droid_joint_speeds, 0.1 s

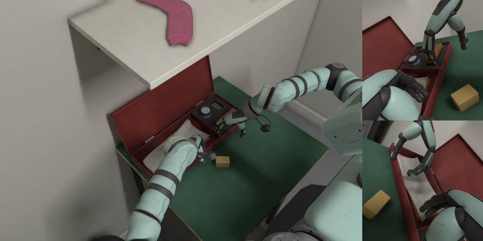R joints 72 51 -55 122 79 -86 70, 479 -50 88, -1 1 -100, 78 62 0, 62, tips 13 2 105, 18 76 106, 3 76 105. L joints 71 63 -57 115 97 -60 46, 485 80 87, -22 -24 -95, -75 67 1, 35, tips 13 -15 104, 17 -63 106, 4 -63 105. Torso joints 177. Base. Camera 110 470 919, 49 -40 -77, -67 -74 -4

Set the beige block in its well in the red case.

[0.21, -0.52, -0.25, -0.06, -0.13, -0.20, 0.19, 0.23, 0.000, 0.000, 0.000, 0.000, 0.000, 0.000, 0.000, 0.000, 0.000, 0.16, 0.22, -0.10, 0.07, -0.34, -0.27, 0.81, 0.66, 0.000, 0.000, 0.000, 0.000, 0.036, 0.001, 0.000, 0.021, 0.001, 0.000, 0.000, 0.000, 0.00]
